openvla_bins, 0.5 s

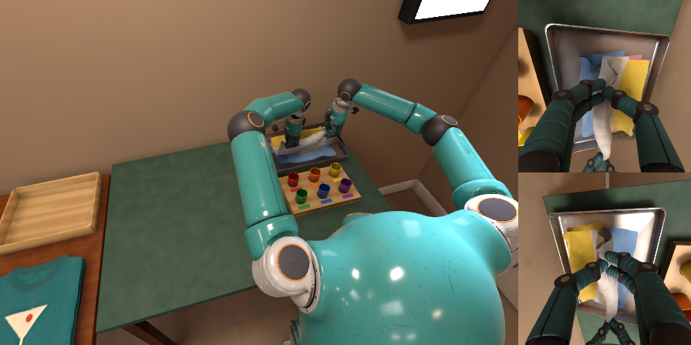R 281 -166 1107, -6 46 89, 28 86 -42, 0, tips 0 -3 145, 12 8 147, -12 8 146. L 117 -120 1082, -5 48 87, -27 -85 45, 0, tips 0 6 144, 12 -6 146, -12 -6 145. Base. Camera 1685, -1 -66 -75

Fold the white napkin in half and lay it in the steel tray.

134 158 134 123 129 127 0 128 128 128 128 128 128 128 128 128 133 155 135 123 130 128 1 128 128 128 128 128 128 128 128 128 128 128 128
